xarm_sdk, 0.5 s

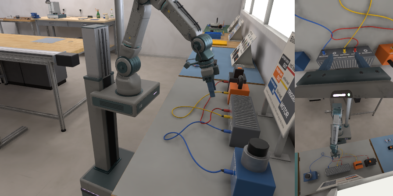R 542 -61 172, 33 4 -94, -13 99 0, 70. Base. Camera 660 -1007 566, -39 81 -43, 90 43 0
arm.set_servo_cartesian([541.7, -61.3, 171.6, -179.7, 19.1, -172.6])
arm.set_gripper_position(541)
base.move(0.0, 0.0, 0.0)

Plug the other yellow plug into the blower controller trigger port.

finish()
